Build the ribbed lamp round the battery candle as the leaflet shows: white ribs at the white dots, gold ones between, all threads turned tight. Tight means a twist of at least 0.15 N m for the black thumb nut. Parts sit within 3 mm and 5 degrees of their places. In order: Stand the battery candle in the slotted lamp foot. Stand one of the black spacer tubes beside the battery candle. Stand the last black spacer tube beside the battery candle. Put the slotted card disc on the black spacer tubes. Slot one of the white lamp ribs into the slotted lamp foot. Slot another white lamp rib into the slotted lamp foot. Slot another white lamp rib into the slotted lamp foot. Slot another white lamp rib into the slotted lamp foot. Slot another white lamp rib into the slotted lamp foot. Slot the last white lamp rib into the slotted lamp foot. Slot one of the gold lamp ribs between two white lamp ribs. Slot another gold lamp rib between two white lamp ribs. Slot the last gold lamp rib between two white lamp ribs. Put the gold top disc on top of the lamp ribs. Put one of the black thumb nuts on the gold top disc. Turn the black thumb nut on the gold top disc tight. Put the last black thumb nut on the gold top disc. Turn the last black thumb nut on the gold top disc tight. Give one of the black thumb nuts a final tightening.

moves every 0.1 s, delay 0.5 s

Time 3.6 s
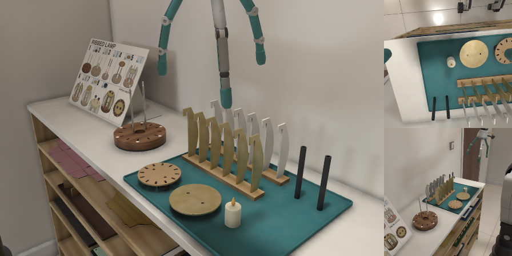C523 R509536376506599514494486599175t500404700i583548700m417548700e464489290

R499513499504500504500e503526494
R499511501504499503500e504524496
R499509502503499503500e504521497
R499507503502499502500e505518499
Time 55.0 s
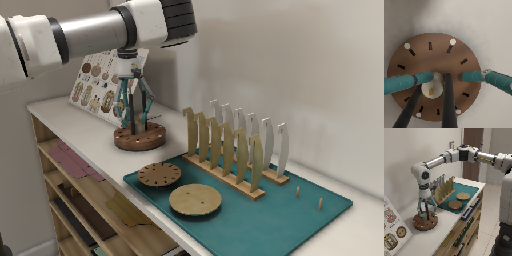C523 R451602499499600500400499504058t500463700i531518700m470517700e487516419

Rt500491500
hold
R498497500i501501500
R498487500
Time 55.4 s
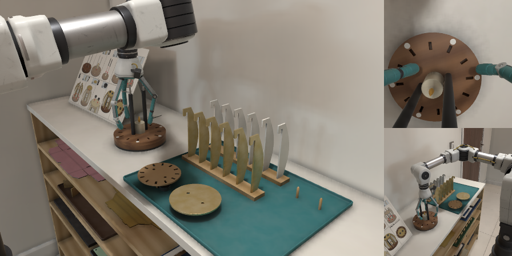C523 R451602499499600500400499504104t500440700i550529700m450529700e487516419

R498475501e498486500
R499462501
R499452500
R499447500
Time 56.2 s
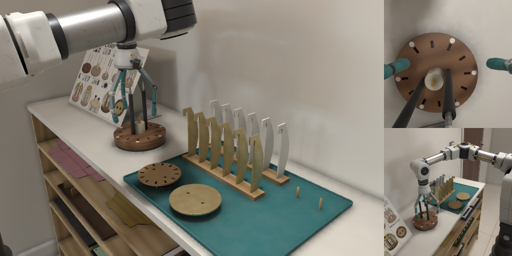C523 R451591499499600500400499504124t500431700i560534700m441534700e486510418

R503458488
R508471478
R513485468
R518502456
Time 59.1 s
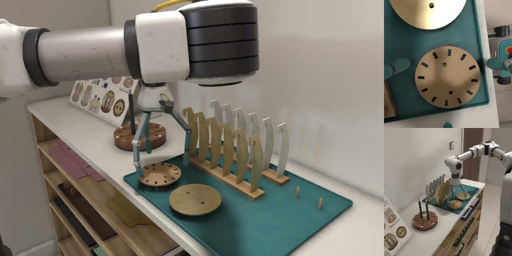C523 R477608438500600500400500504124t500431700i560534700m441534700e506519357

hold
hold
Rt500505500i496498500m504498500
R499499500t500510500i491495500m509495500
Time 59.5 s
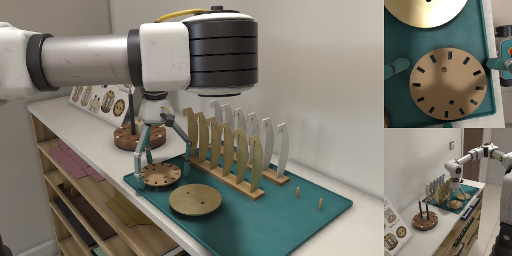C523 R477614438500600500400500504124t500431700i560534700m441534700e506522357

Rt500511500i490494500m510495500
Rt500502500i497498500m503499500
Rt500510500i486492500m514492500
Rt500521499i473484498m527484498
Rt500527498i466480496m534480496
hold
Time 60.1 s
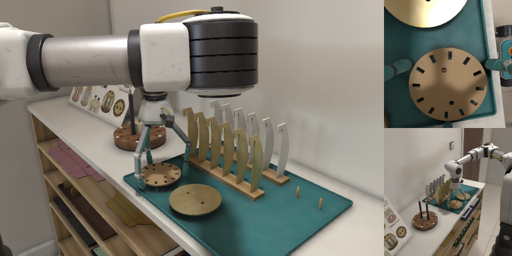C523 R477614438500600500400500504111t500438700i554531700m446531700e506522357

R499494500t500525498
R499486500
R498475501500498500500
R498465502500496500500
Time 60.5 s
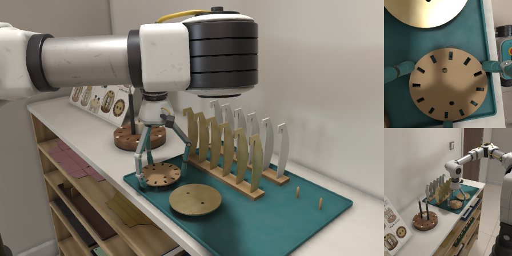C523 R477614438500600500400500504107t500441699i552530700m448530700e506522357

R497455505500491500500
R496447508500483499500e498475503
R493440515500474499500e496471511
R490437523499466500500
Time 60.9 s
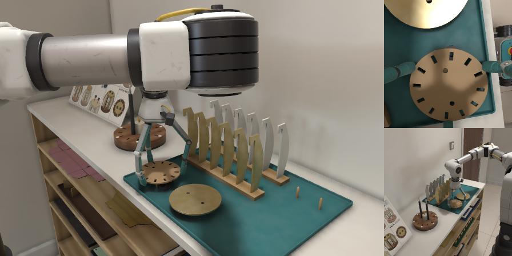C523 R477610438500600500400500503107t500442699i552531700m448530700e506521357

R487438534499461500500
R483444544499458500500
R480453553500456500500
R477463560500454500500
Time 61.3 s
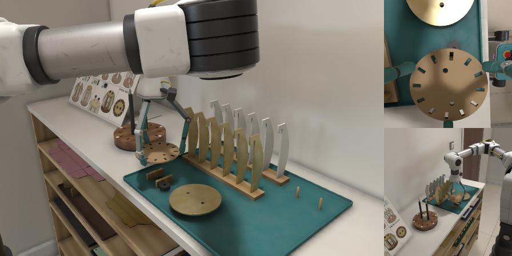C523 R477594441500600500401500486107t500442699i552531700m448530700e506513358

R476472565500454500500
R475480567500454499500
R475486568500455499500
R475489568500457499500e472497564
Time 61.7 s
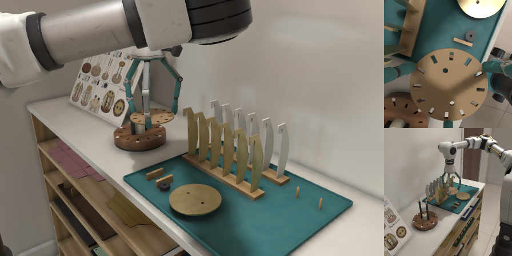C523 R472574454500600499419500441107t500442699i552531700m448530700e503504372

R476491565500461500500e470499559
R478492559501467500500e470498551
R481496548501475500500e474502541
R486498536501482500500
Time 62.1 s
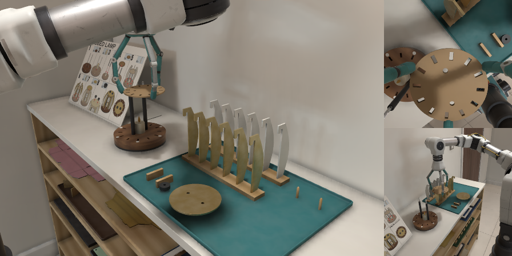C523 R464567477500600499461499408107t500442699i552531700m448530700e497502396

R491504523501489499500
R495511512501494499500
R498513504
hold
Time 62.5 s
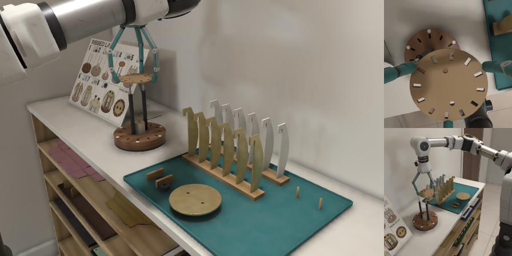C523 R457564498500600498501498400107t500442699i552531700m448530700e486501415

R499503500501500500500
Ri466481496
hold
hold
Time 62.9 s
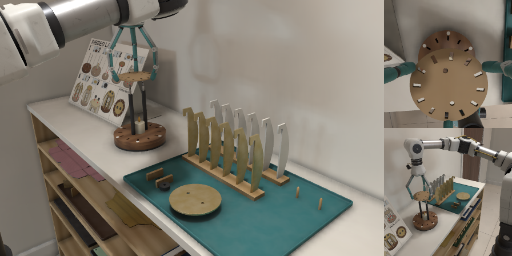C523 R455567504501600499511499401107t500442699i552531700m448530700e483503420

R498501501
R499503501
R499504502500499500500
R499503501
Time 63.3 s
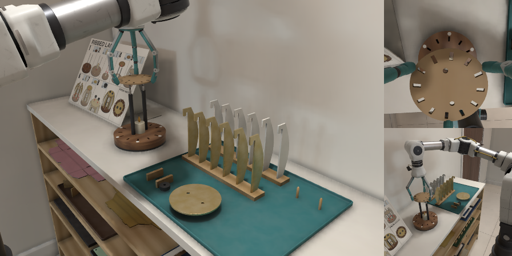C523 R455568504501600500511500401107t500442699i552531700m448530700e483504420

R499502501
R498502500
R498502500
R498502500
R499502501
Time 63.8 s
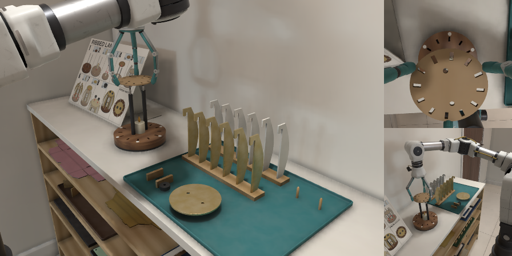C523 R455569504501600500512500401107t500442699i552531700m448530700e483505420

R499502501
R499503500
R498505500
R498506500
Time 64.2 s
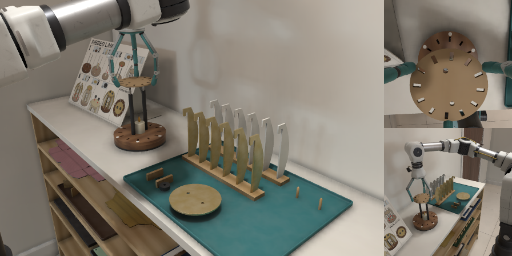C523 R455570504501600500512500401107t500442699i552531700m448530700e483505420

R498506500i467479496
R498506500
R498505500
R498504500
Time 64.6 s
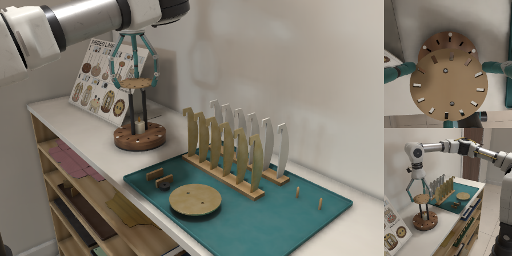C523 R455571504501600500512500401107t500442699i552531700m448530700e484506420

R499503500
R499503500
R499504500
R498505500
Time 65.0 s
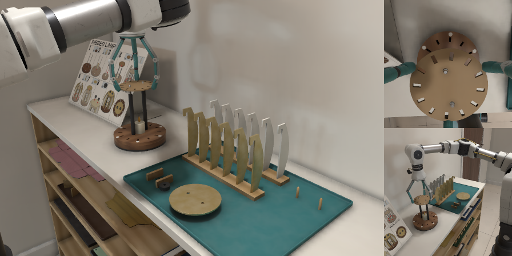C523 R455574504501600500512500401107t500442699i552531700m448530700e484507420

R498505500
R498505500
hold
R499502500
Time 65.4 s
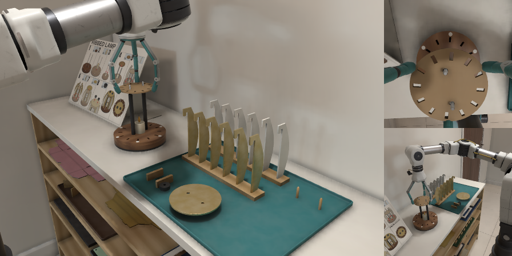C523 R455575504501600500512500401107t500442699i552531700m448531700e484508420

hold
hold
hold
Rt500516499i478487498m522487498
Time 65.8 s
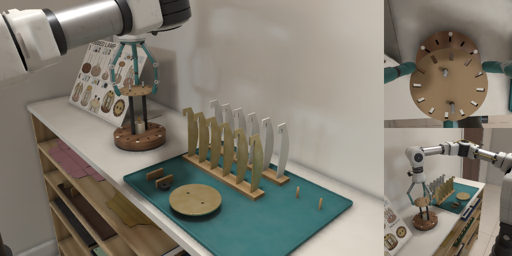C523 R455577504501600500512500401107t500442699i552531700m448531700e484509420

Rt500504500i495497500m505497500
Rt500499500i501500500m499500500
Rt500499500i501501500m499501500
Rt500498500i501501500m499501500
Rt500498500i502501500m498501500
Rt500492500i506503500m494503500
Rt500494500i505502500m495502500
Ri502500500m498501500
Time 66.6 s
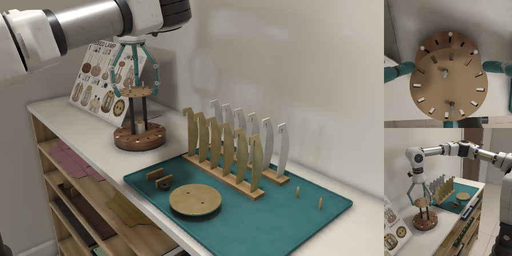C523 R455578504501600500512500401111t500439699i554532700m446532700e484509420

hold
R498496501
R498487500
R498477500
R498472500500500501500
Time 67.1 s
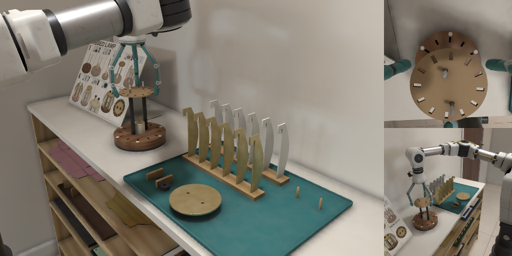C523 R455578504501600500512500401123t500433699i559534700m441534700e484509420

R498474500
R499483500
hold
hold
hold
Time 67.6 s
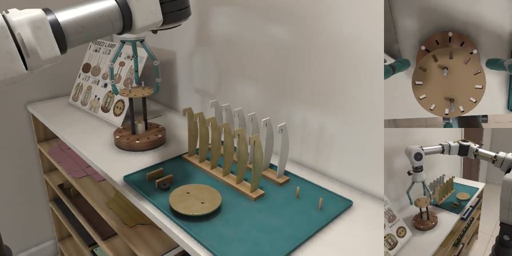C523 R455573504501600500512500401122t500433699i559534700m441534700e484506420

R501495499t500502500
R507491497500498500500t500508500i494497500m505497500
R520489492500496500500t500513501i490494500m510494500
R533491487500492500500t500513500i490494500m510494500
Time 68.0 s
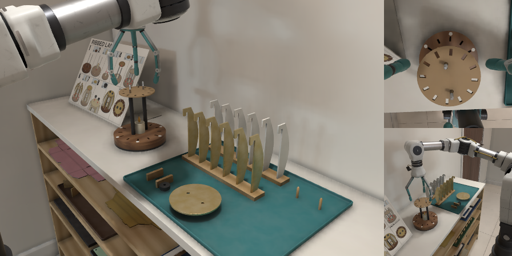C523 R455568504500600500512500401122t500433699i559534700m441534700e483504420

R547493482500489500500t500512500i490494500m510494500
R557495478500485500500t500512500i490494500m510494500
R564497476500482499500t500512500i490494500m510494500
R567497474500481499500t500512500i490494500m510494500
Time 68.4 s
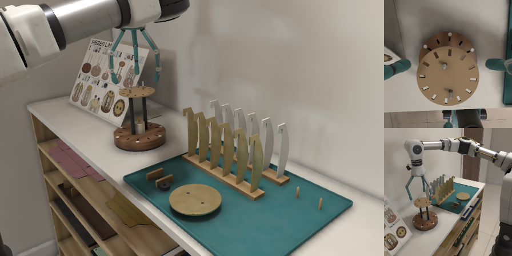C523 R457566504500600500513500401114t500438699i555532700m444532700e484503418

R567498474500480499500t500512500i490494500m510494500
R567498474500480499500t500512500i489494500m511494500
R565501475500481499500t500512500i489494500m511494500
R561505477500483499500t500512500i489494500m511494500
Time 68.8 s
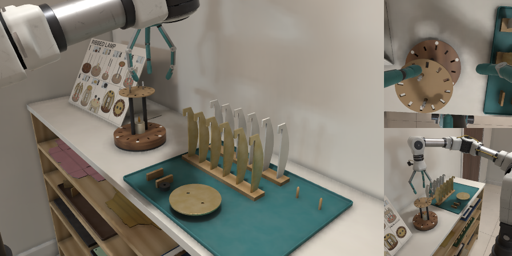C523 R476564496499600500530500405078t500457700i540523700m459524700e491504409

R549512481500486499500t500511500i489494500m511494500
R536518486500490499500t500505500i490494500m510494500
R520521492499493499500t500503500i495497500m505497500
R508520497t500503499i497498499m503498499
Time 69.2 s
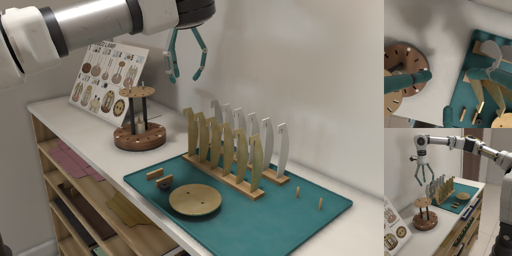C523 R497564489500600500549500413052t500471700i529517700m470517700e496506399

R501514500t500509497i491495496m509495496
Rt500500501i499500500m501499500
Rt500497501
hold
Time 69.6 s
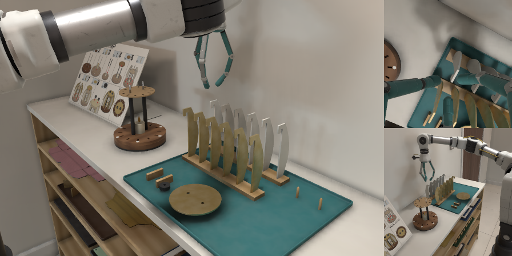C523 R514569482500600500562500421024t500482700i516509700m484510700e499509395

hold
R499506501501499500500i501500500
R500513501501499501500
R500517501
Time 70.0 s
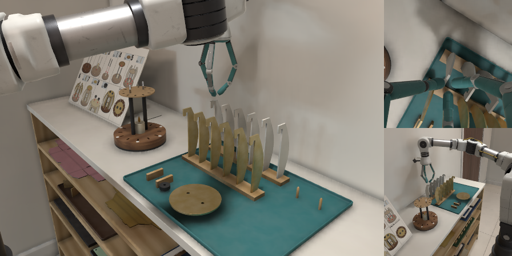C523 R515573482500600500564500423014t500486699i511507698m488507698e499511395

R500515501
R498510501
R498504500
hold
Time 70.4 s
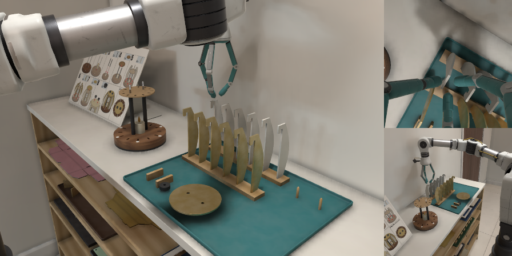C523 R515575482500600500564500423020t500484699i514508699m486508699e499512394

hold
hold
Rt500502500i498499500m502499500
Rt500504500i496498500m504498500
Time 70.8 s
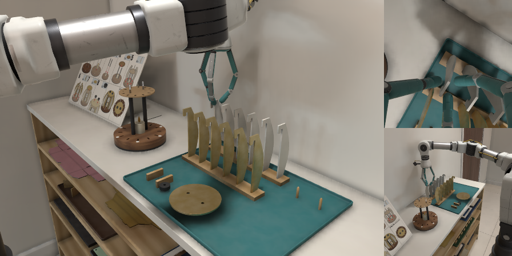C523 R516580483499600500564501423020t500484699i514508699m486508699e500514394

Rt500504500
Rt500504500i496498500m504498500
Rt500504500i496498500m504497500
Rt500504500i496498500m504497500
Rt500505500i496497500m504497500
Rt500499500i496497500m500500499
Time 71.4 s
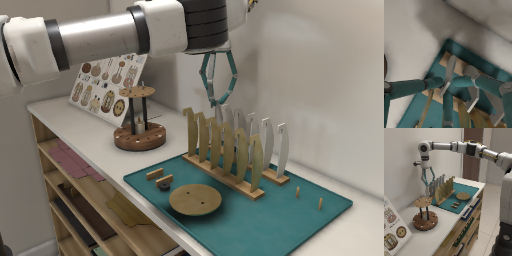C523 R516580482499600501564501423013t500487699i511507699m489506699e500515394

Ri495497500
Rt500504499i497498499m504498499
Rt500510497i493495496m510494497
Rt500514495i488492493m515491494
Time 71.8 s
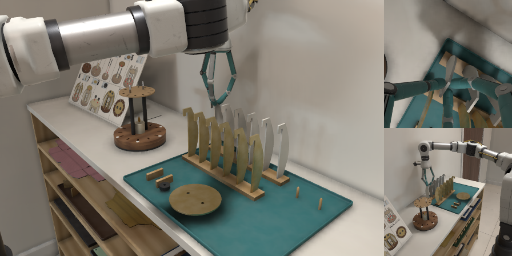C523 R516580482499600501564501423005t500490700i507505700m492504700e500515394

R498498500t500514495i485490492m515490493
R498490500
R498481500i486490493
R497474501i487490493m514490493
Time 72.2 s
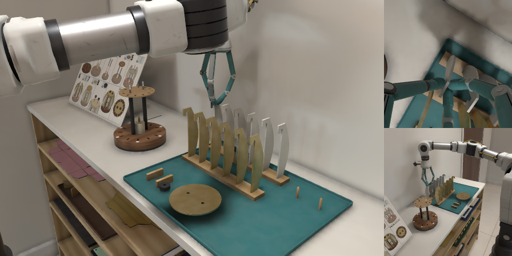C523 R516580482499600501564501423002t500491700i505504700m494504699e500515394

R495472503
R487474509
R477477517500501500500
R463484527500503500500
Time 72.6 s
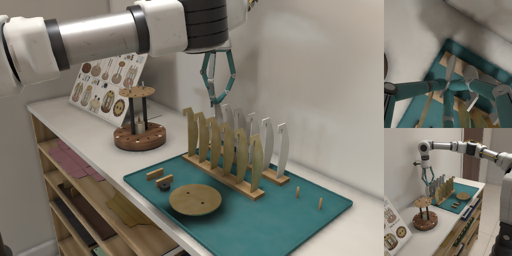C523 R516577482499600501564501423000t500492699i504504699m495504699e500513394

R452490536500504499500
R444496542500505499500
R440500545500505500500
R440502545501505500500
